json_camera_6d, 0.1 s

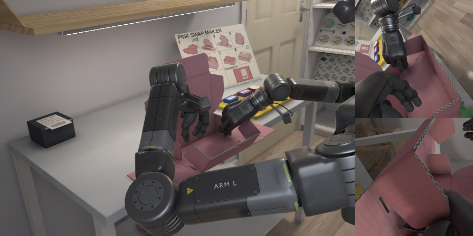R 169 42 1209, -38 50 77, -77 28 -57, 0, tips 14 39 124, 24 51 126, 6 53 125, -10 43 56, -22 42 51. L 41 48 974, -10 85 52, -69 32 -65, 28, tips 15 -25 124, 23 -68 125, 6 -68 125, -10 -40 66, -21 -39 59. Base. Camera 549, -5 -92 -39
{"right": {"position": [0.169, 0.042, 1.209], "rotation": [0.507, 0.815, -0.280, -0.772, 0.285, -0.568], "gripper": 0.000, "thumb": [0.014, 0.039, 0.124], "index": [0.024, 0.051, 0.126], "middle": [0.006, 0.053, 0.125], "ring": [-0.010, 0.043, 0.056], "little": [-0.022, 0.042, 0.051]}, "left": {"position": [0.041, 0.048, 0.974], "rotation": [0.719, 0.425, -0.550, -0.687, 0.318, -0.653], "gripper": 0.028, "thumb": [0.015, -0.025, 0.124], "index": [0.023, -0.068, 0.125], "middle": [0.006, -0.068, 0.125], "ring": [-0.010, -0.040, 0.066], "little": [-0.021, -0.039, 0.059]}, "base": [0.000, 0.000, 0.000]}

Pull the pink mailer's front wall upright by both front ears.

{"right": {"position": [0.170, 0.048, 1.213], "rotation": [0.508, 0.815, -0.279, -0.773, 0.289, -0.564], "gripper": 0.000, "thumb": [0.021, 0.058, 0.116], "index": [0.020, 0.038, 0.121], "middle": [0.005, 0.048, 0.123], "ring": [-0.010, 0.043, 0.056], "little": [-0.021, 0.041, 0.051]}, "left": {"position": [0.041, 0.051, 0.977], "rotation": [0.720, 0.422, -0.551, -0.687, 0.317, -0.654], "gripper": 0.024, "thumb": [0.015, -0.029, 0.124], "index": [0.023, -0.063, 0.125], "middle": [0.006, -0.063, 0.125], "ring": [-0.011, -0.040, 0.066], "little": [-0.021, -0.039, 0.059]}, "base": [0.000, 0.000, 0.000]}
